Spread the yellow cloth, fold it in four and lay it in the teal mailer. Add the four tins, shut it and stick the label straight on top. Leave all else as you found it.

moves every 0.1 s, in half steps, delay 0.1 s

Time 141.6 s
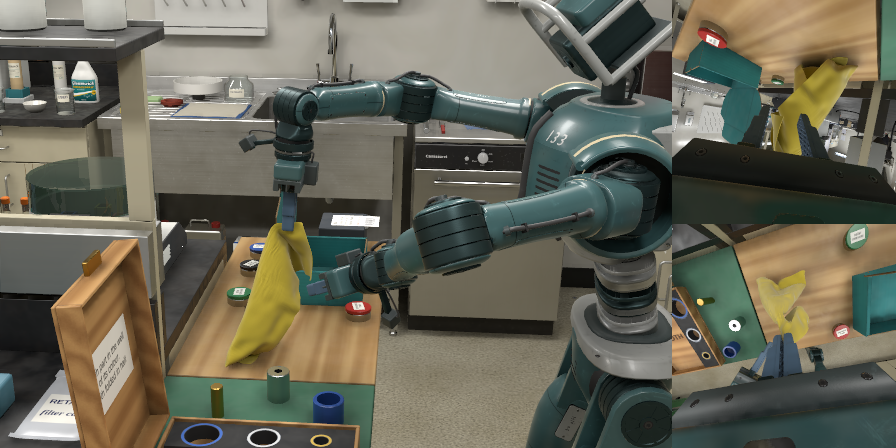C519 R478627611494600501509499600002e534578664 L490650604447546572419500441039e535589501

L485500534503516501500
L492500536
L493500538500500500500
L493500531500500500460
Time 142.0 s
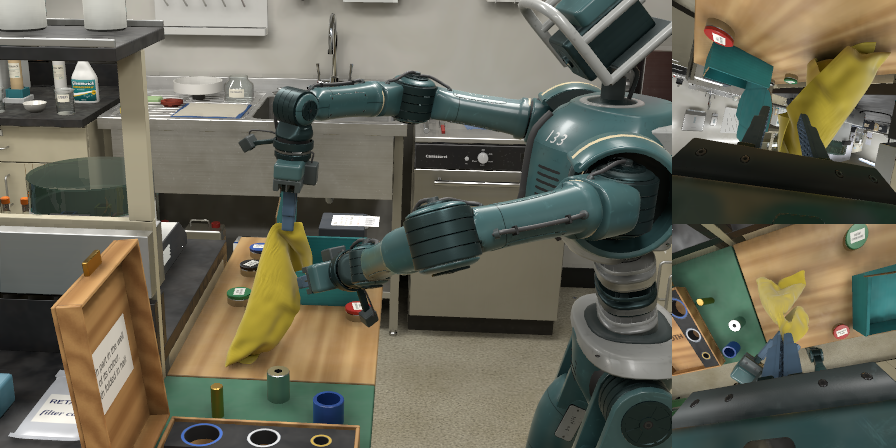C519 R478627611494600501509499600002e534578664 L487650612455544578413501450039e533591505

L497500518
hold
L500500500
hold
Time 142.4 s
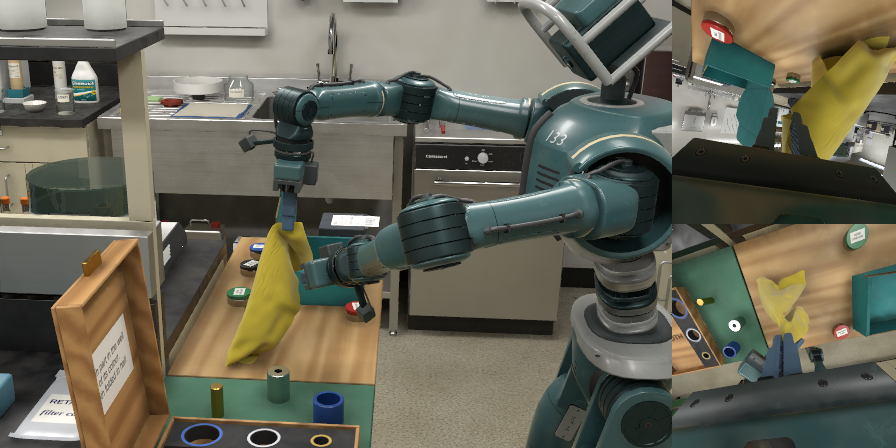C519 R478627611494600501509499600002e534578664 L486650615456544578413501450014e531591509

hold
hold
hold
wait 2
L503494484497478499500
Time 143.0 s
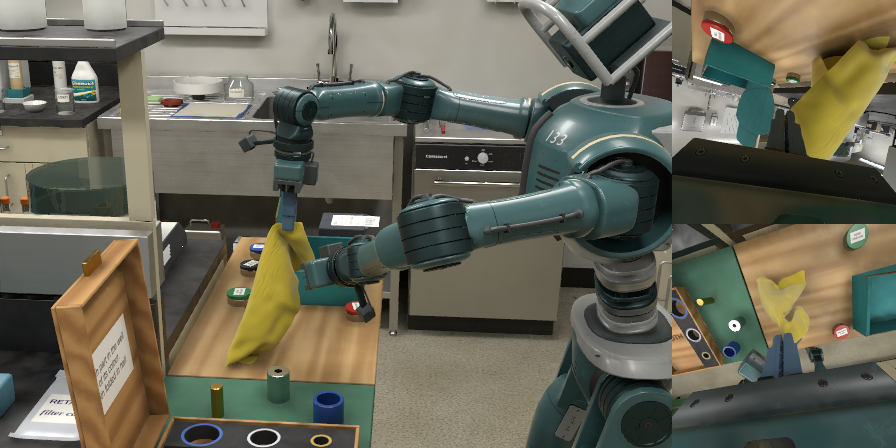C519 R478627611494600501509499600002e534578664 L486650615455544578413501450001e531591509

L510486465495454497500e498462507
L513484454494444495500e496462514
L510484451494440494500e493474519
L502484453493438492500e488480529
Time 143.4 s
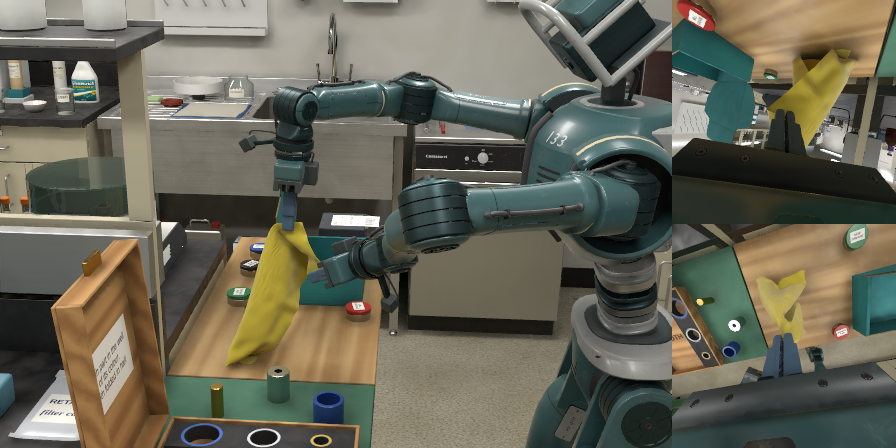C519 R478627611494600501509499600002e534578664 L488648607434548558434501424001e530586510

L495482458495438489500e485480545
L490484461494438487500e483482547
R500500500500500500517 L485482465494440487500e484484551
L482484468496444487500e488488548
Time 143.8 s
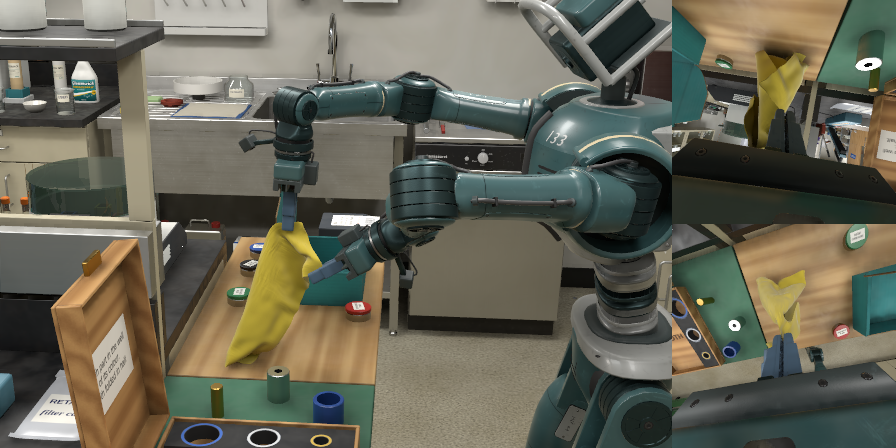C519 R478627611494600501509499600002e534578664 L487644598420556521476501403001e527581517

R501498502500500500524 L483486474496450489500e490492541
R502486514 L491490484498470494500
R504476532498500501516 L498494494499488498500
R511480555499496504500 L498492492501492491500
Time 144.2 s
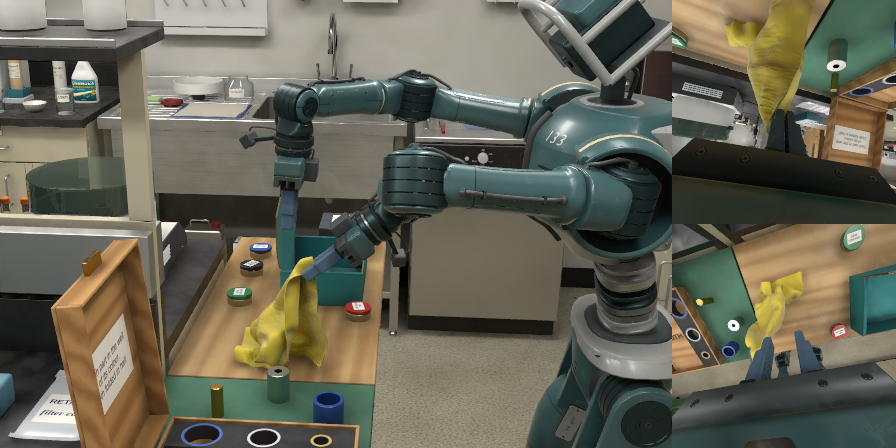C519 R478625613494600501509499600035e534577665 L485641593421562496505500400001e525579526

R519488576500492506500e520490586 L492484488502490485500
R526494590500490508500e532492601 L490480488503488482500
R531500593499490511500e542498606 L492478488505486482500
R542516575499486517500 L488470489509482481500
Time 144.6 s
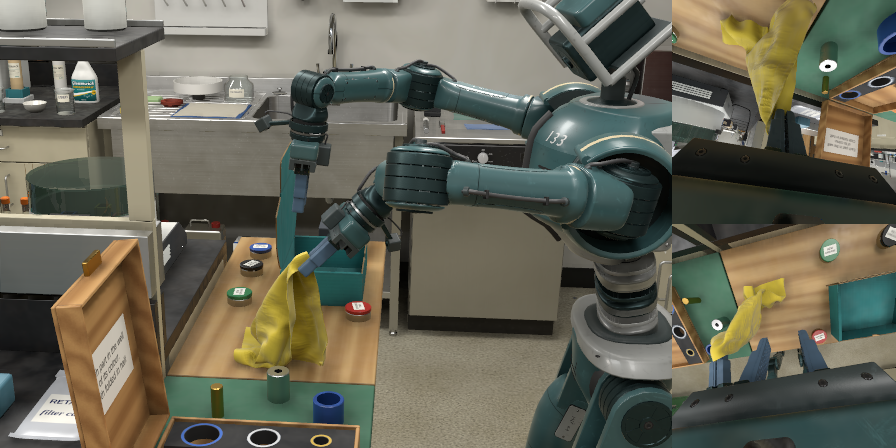C519 R483623631488599500503500600040e539575683 L483638591429570491513501401001e526578524

R552530553499484523500 L485456492516476478500
R558542526500484525500 L480440498526468475500
R561550506498484528500 L477426501532462475500e505480496
R560554496496482528500 L476420503536460474500e505474503
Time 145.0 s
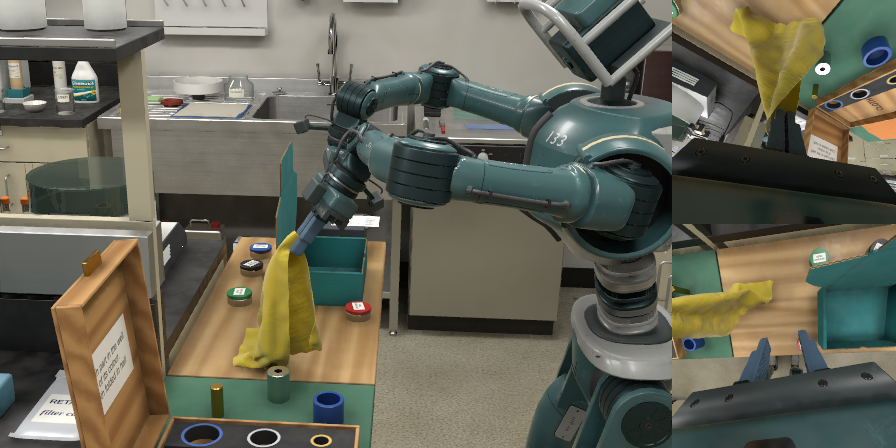C519 R494630640470595496491501600040e550579704 L480626590445583490534512407001e527575522

R558550490496482528500 L476420505536458474500
R552548484498484528500 L477420507535454477500
R542546474496488526500 L477420507531450480500
R534542466495490525500 L479424507526444482500
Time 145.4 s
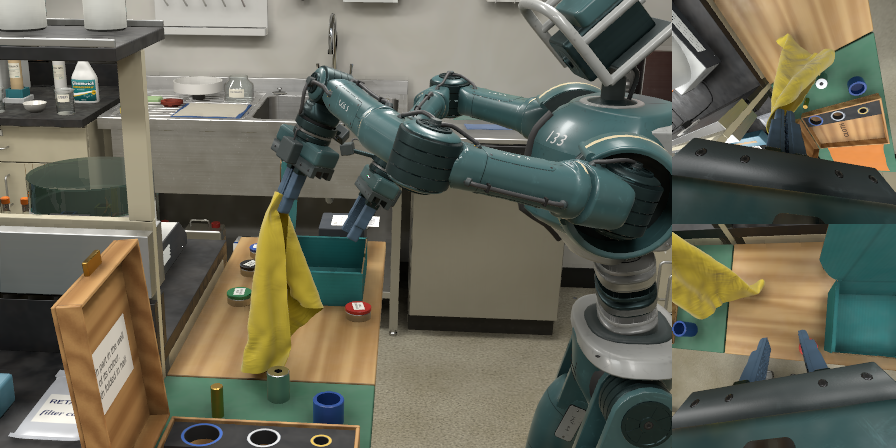C519 R506641638451586489478500598040e558586714 L475608591464593499566525429001e528570524

R525538461495490523500 L482432508522440485500
R519536459494492521500 L486452509519442488500
R516534457494494521500 L490480507513448490500e501486531
R516534457494494521500 L495518506508464491500e498502515
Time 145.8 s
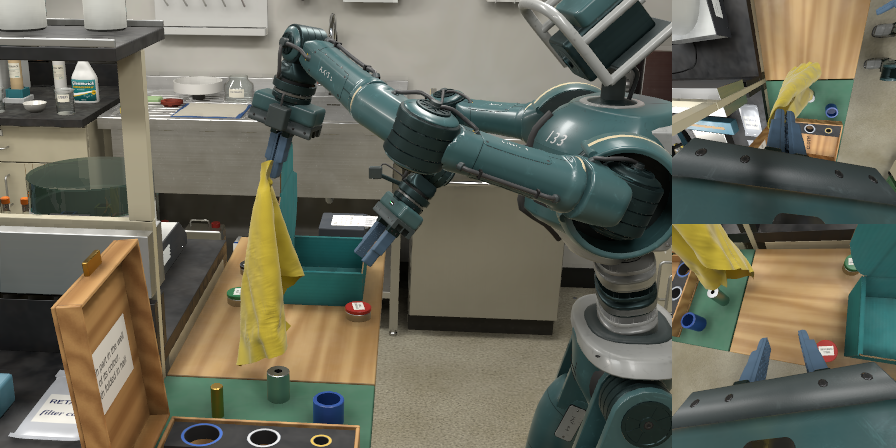C519 R512650629438576481472501596040e558594714 L471596593475597502592524469001e527565533

R516534457496492520500 L501546504505478494500e494518500
R515532455496492520500 L507556508503488497500
R517530459494494521500e487546473 L510550513501494497500
R511518476e493528483 L517542522501498496500
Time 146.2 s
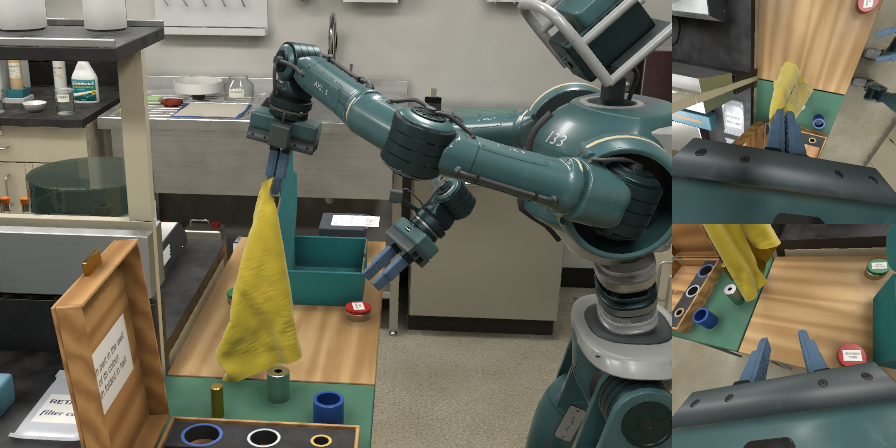C519 R516657619428565475467500594040e554605708 L472605595479598502596521485001e526568534

Re498510494 L523536528499504496500
L524532530499508498500
L525530532499508496500
R500500500 L524528530499508496500
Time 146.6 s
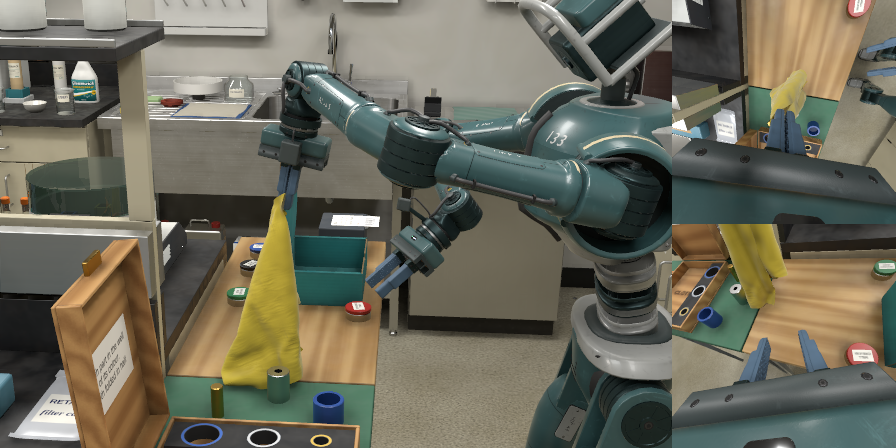C519 R517659617426562473466500594040e553609706 L477613601481598502596519482001e525572536

L523528528497506499500
L514518519499504498500
hold
hold
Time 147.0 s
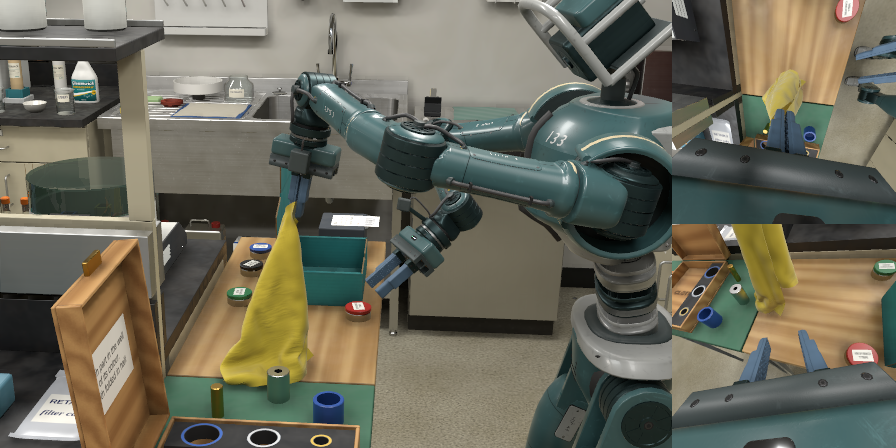C519 R517659617426562473466500594040e553609706 L480618606483598502596517477001e524574539

hold
hold
hold
hold
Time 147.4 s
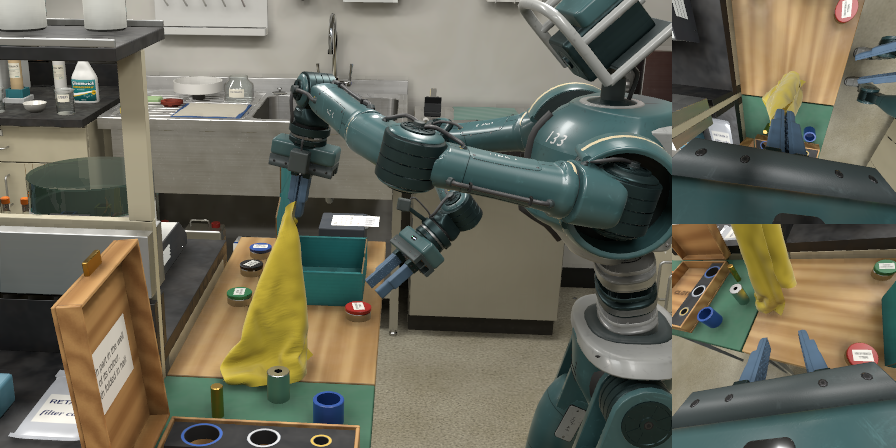C519 R517659617426562473466500594040e553609706 L480617606483599502596517477001e524574539

hold
hold
hold
hold
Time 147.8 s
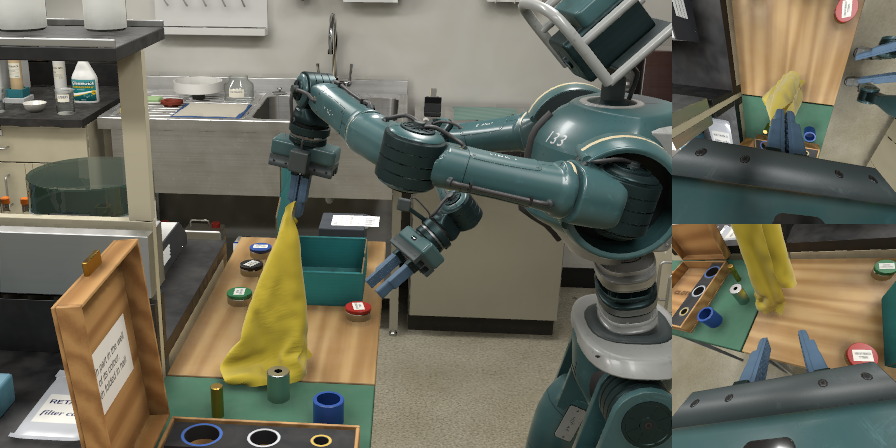C519 R517659617426562473466500594040e553609706 L480617606483599502596517477001e524574539

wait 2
R503500516501502502500 L489508520512502498500
R505500530501506502500 L481516541525504499500
R505502536500508500500 L481520552531506499500
R507502536500508500500e520492523 L485518553533506498500
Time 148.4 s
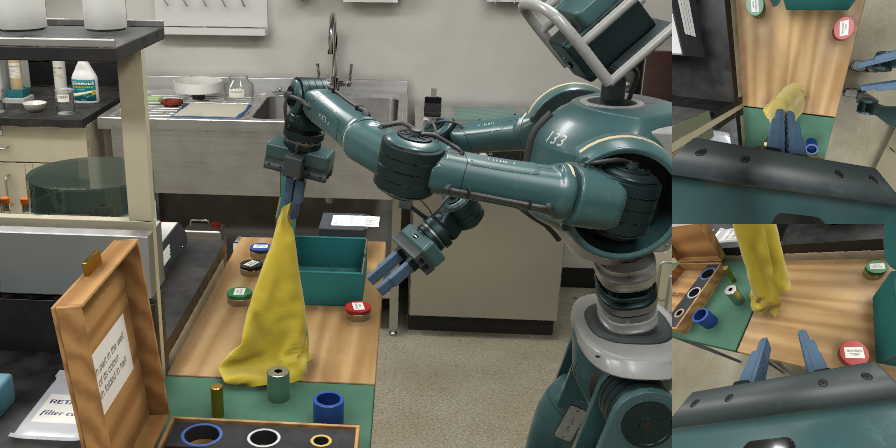C519 R517659621425561476469500595040e555609708 L478620612484598514596519477001e524577539

R507500536500506500500 L498514553530506497500
R506500532500506500500 L512508553529508497500
R504500520 L520506550527508500500
R502500506500502500500 L520504544523508501500e498518494
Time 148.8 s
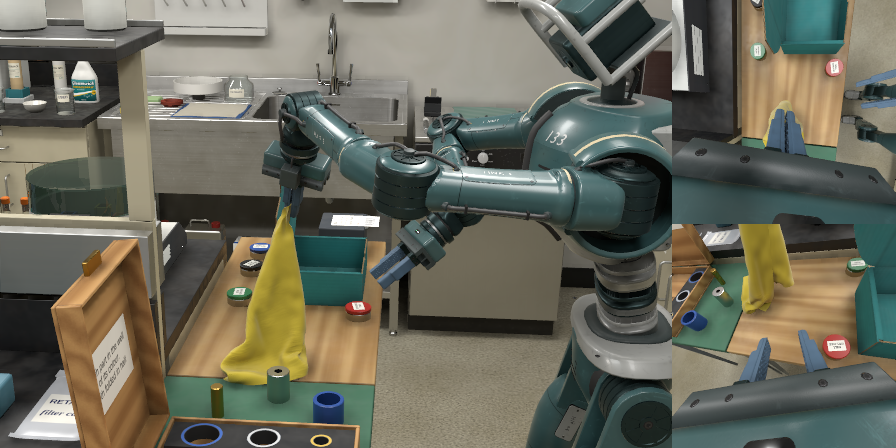C519 R519659629424561479474500596040e560608714 L478622623487592537595523477001e523584539

L512502526515504500500
hold
hold
hold
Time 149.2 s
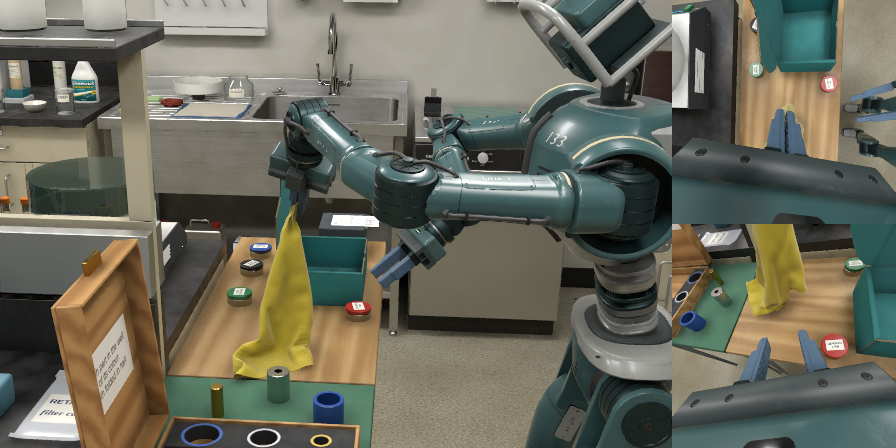C519 R519659629424561480474500597040e561608714 L480623628488588545594525477001e523587538

hold
hold
hold
hold
